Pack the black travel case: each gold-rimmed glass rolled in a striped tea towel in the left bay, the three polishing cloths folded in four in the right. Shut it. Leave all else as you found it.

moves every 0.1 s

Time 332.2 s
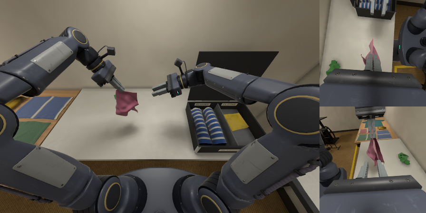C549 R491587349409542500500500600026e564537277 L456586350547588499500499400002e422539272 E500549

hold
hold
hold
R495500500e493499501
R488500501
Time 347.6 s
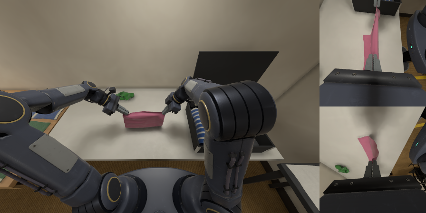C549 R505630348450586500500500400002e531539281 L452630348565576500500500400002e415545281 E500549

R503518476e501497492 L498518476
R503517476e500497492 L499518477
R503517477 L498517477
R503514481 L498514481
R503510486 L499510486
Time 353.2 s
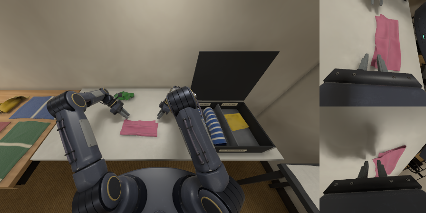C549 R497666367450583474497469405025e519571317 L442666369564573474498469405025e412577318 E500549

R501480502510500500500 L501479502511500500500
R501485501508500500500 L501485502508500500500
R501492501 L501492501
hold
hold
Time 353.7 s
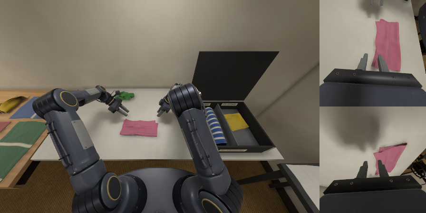C549 R497658369450585486497483402030e520565312 L442659371564575485497482402030e411571314 E500549

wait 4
L502499499
hold
hold
hold
R500500497501500500497 L507499494502500500497
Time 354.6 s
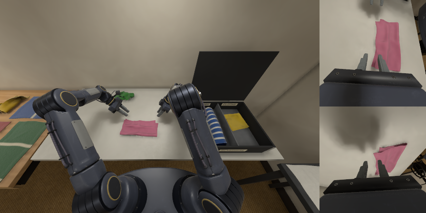C549 R497659369450585486497482402030e520565312 L442659370564575485497482402030e411571314 E500549

R500502494503499500491 L515499489503499500491
R500504490505499500500 L525498482504499500500e507482489
R499506487505499500483 L532498478505500500487
R499507486506500500500 L536499475506500500500
R499508486507500500495 L536499475507499500495
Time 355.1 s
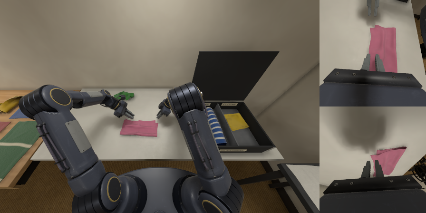C549 R496661365450586491499489401013e519561308 L453658363564576490498489401014e414562307 E500549

R499508485507499500500 L535499475506499500500
R499507486506499500500 L535499476506499500500
R499507488504499500500e496497495 L532502479505500500500
R499508489503500500494 L529506481503500500492
R499508490 L526512485
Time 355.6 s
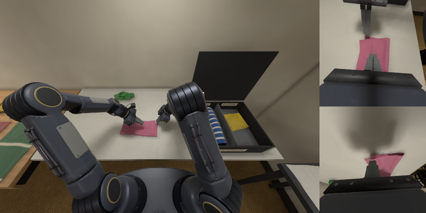C549 R495665359450587499500499400000e518558305 L471659351564577499499499400001e415556302 E500549

R499508490500500500500 L525515487
R500507492 L522516489
R500507493 L519515490
R500506496 L513512493
R500506498 L507509496
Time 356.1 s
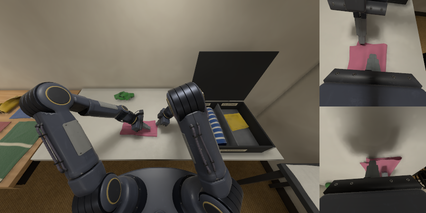C549 R495670355450587500500500400000e518558305 L482668345564576499500499400000e417560307 E500549

R500506499 L504507498
R501505499 L502506498
R501503499 L502505498
R501502499 L501504498
L501502498
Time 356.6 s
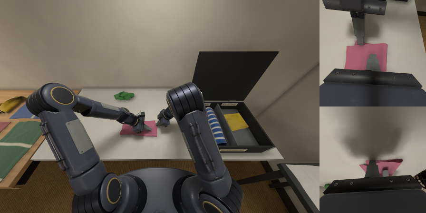C549 R494672355450587500500500400000e518559307 L484671344564576499500499400000e417563310 E500549

L501500497
L502500495
L502500494
L502500493
L502500492
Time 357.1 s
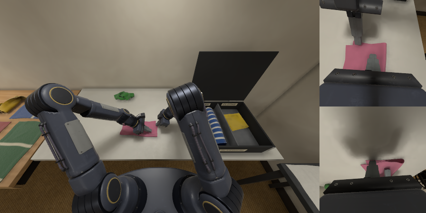C549 R494672355450586500500500400000e518560307 L484672342564576500500500400000e416562309 E500549

L502499492
L502500492
L502500493
L502500493
L502500494
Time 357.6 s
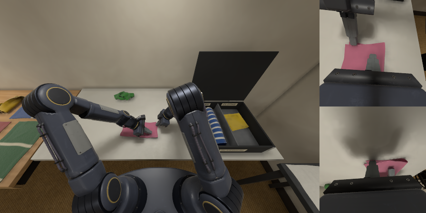C549 R494672355450586500500500400000e518560307 L485672339565576500500500400000e415562309 E500549

L502500495
L501500497
hold
hold
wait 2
R501500499 L500495499
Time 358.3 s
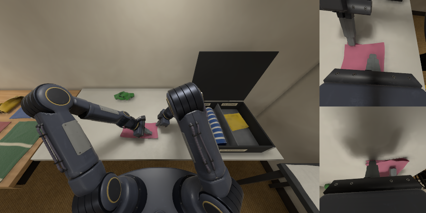C549 R494672355450586500500500400000e518560307 L485672338565576499500500400000e415562308 E500549

R502497499 L500490499
R502493499 L497483500500499501500
R502489499 L493479503499497502510e510481484
R502487499 L484476508496494504507
R502487499501499500510 L475476513494491505509
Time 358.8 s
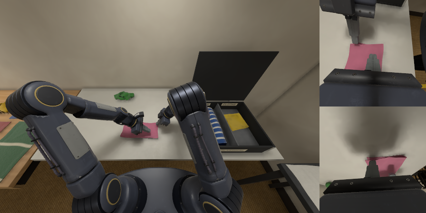C549 R495668354450587500500500400000e519557304 L482663339562578500504497400006e419554301 E500549

R501486498502497499506 L467475517492488507500
R500485496503495497510 L465476518491487507508
R500484495504491496500 L465477519491487507500
R499483493505488495506 L466478518491487507503
R498483492506487494500e493491482 L468479518492486507500
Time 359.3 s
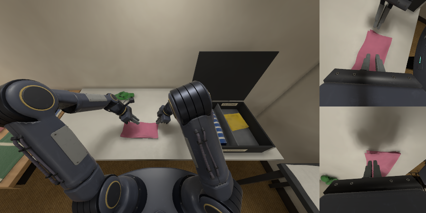C549 R495660353455589499513505401010e518552298 L463651349552586501528484406015e422547292 E500549

R498483492507487494511e492492481 L473483518493486506500
R497485493506486495500 L480490518495485505500
R496488494505486495505 L486495518497483504504
R493493494505486495500 L489498518498483503500
R491497493504485496505 L489499518498483503500
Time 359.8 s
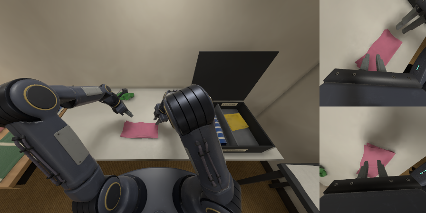C549 R493654349464593499538513408026e515549289 L452646359543590507556479420019e425546292 E500549

R490500493503485496500 L490499517498483503500
R490501493503485496504 L489498517498483503503
R489500493503485496500 L489498517498483503500
R489500494503485496505 L489498517498483503500
R490500494503485496500 L489499517498483503500
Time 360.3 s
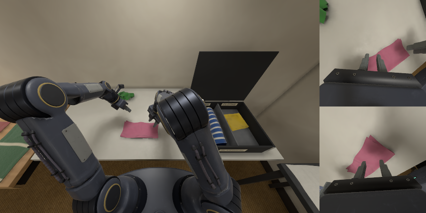C549 R487654347472596496560514422040e511550287 L447645368536592514577479439022e428546295 E500549

R490500494503484496505 L489498518498483502504
R490500494503485496500 L489498518498482503500
R490500494503485495504e488505494 L489498517498482503500
R490500494503485496500e487505494 L489498517498483503500
R490500494503485496505e490504495 L489498516498483503503
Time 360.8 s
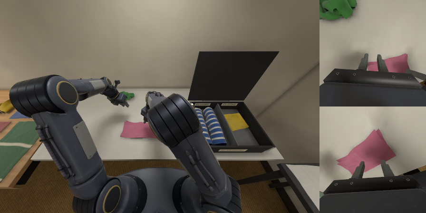C549 R481654344482598494583512445049e506552284 L440645379525595521594482471026e433548300 E500549

R490500494503485496500e492504496 L488498517498483503500
R490500494503485496505e492504495 L489498517498483503500
R490500494503485496500 L488498517498483503500
R490500495503485496504 L489498516498483503503e516508514
R490500495503485496500 L489498515498483503500
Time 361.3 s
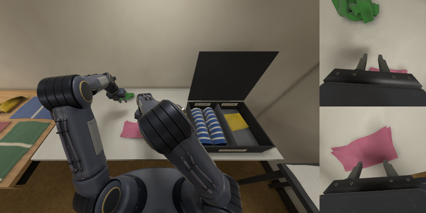C549 R475655341491600495595507470063e502553281 L433644388513597523599486503032e439551306 E500549

R490499495503485496505 L489498516498483503500
R490499494503485496500 L489498516498483503500
R491500495503486496500 L490498515499484503503
R492500496503488497500 L492498512499486502500
R495499497502492498500 L494498508499490501500
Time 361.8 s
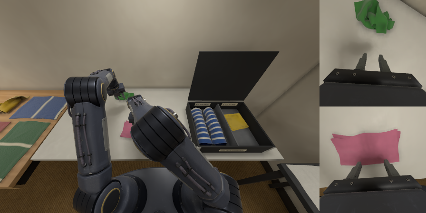C549 R470655339499600499600501495068e498555278 L428644396502598522595491530035e445557313 E500549

R498499498501496499500 L497499504499495501500
R500500499500499500503
hold
R501499499
hold
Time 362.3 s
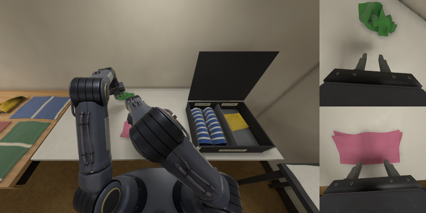C549 R469655339500600500600500500068e498555278 L427644398500598520593492537035e446558315 E500549

R501499499500500500503
hold
hold
R500504498
R498510498500501500500
R496518497500502500500
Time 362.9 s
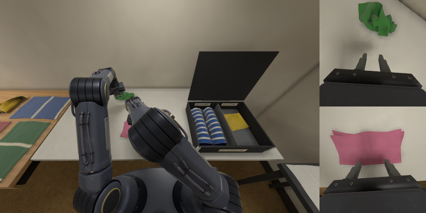C549 R468658338500600500600500499071e497556279 L427644398500598520593492536035e446558315 E500549

R494522497500503500500
R494523496
R494522496500502500500
R497517498
R499513499e492508501
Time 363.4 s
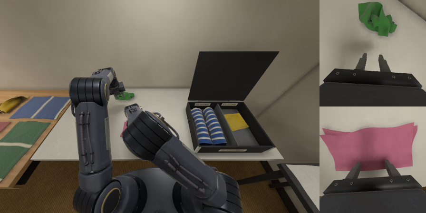C549 R465669337501600499600499495071e492562281 L427644398500598520593492536035e446558315 E500549

R500511499e494507501
R500509498
R501507499
R501504499
R501501499501500501497
